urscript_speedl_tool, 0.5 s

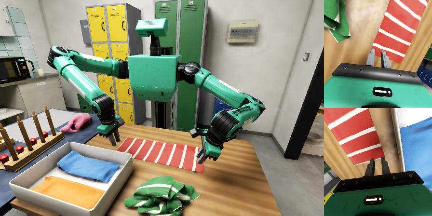R -229 437 637, 11 99 12, -42 16 -89, 20. L 158 441 519, -27 93 26, 9 -24 97, 20. Base. Camera 516, 0 38 93, 100 0 0

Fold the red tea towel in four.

speedl(in_tool([0.018, -0.009, -0.013, -0.02, 0.00, 0.19]), a=5) # right
rq_move(209) # right
speedl(in_tool([0.022, 0.030, -0.001, 0.10, -0.03, -0.19]), a=5) # left
rq_move(210) # left
set_base([0.000, 0.000, 0.000])
